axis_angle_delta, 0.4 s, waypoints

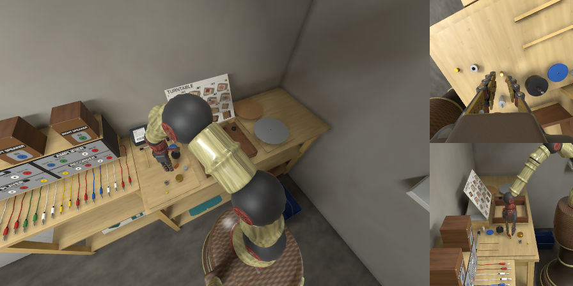R 555 230 76, -1 -2 -100, 95 -30 0, 27. Base. Camera 46 166 899, 54 -25 -80, -41 -91 1

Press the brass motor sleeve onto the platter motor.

position: -0.1 0.3 -1.2; rotation: 0.86 -0.48 -0.17 0.5
base: 0.0 0.0 0.0
